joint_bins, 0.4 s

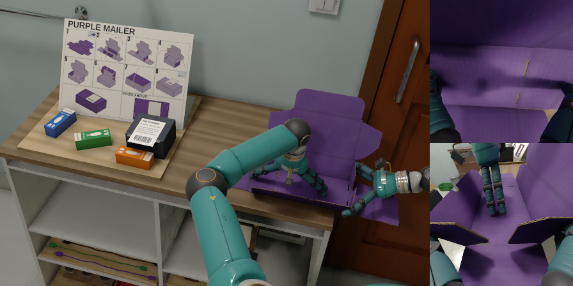R joints 92 68 -65 91 142 -34 21, 619 -64 27, 23 89 -40, 97 -25 -1, 126, tips 0 -102 126, 12 100 130, -12 91 136. L joints 114 45 -70 75 82 -84 -50, 651 81 -3, 17 -6 -98, 26 97 -1, 126, tips 0 102 125, 12 -103 128, -12 -102 129. Torso joints 303. Base. Camera -350 329 995, 76 -2 -64, 0 -100 4

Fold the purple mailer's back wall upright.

124 129 135 129 122 125 133 255 128 130 129 128 128 129 128 122 132 128 128 128 128 128 128 128 255 128 128 128 128 128 128 128 128 128 127 128 128 128
